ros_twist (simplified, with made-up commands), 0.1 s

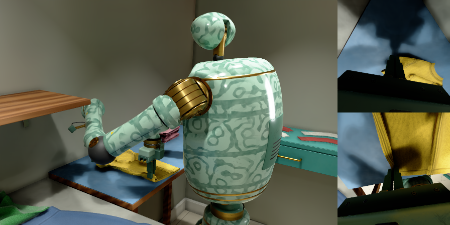R 279 111 29, 1 0 -100, 0 -100 0, 4. L 529 162 49, 0 -1 -100, 50 -87 1, 2. Base. Camera -346 1035 566, 50 -83 -25, -85 -52 4

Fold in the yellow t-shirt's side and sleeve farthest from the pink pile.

right_twist: {linear: {x: 0.000, y: 0.015, z: -0.014}, angular: {x: 0.00, y: 0.00, z: 0.00}}
right_gripper: {position: 0.006}
left_twist: {linear: {x: 0.000, y: 0.052, z: -0.052}, angular: {x: 0.00, y: 0.01, z: 0.11}}
left_gripper: {position: 0.000}
cmd_vel: {linear: {x: 0.000, y: 0.000}, angular: {z: 0.00}}
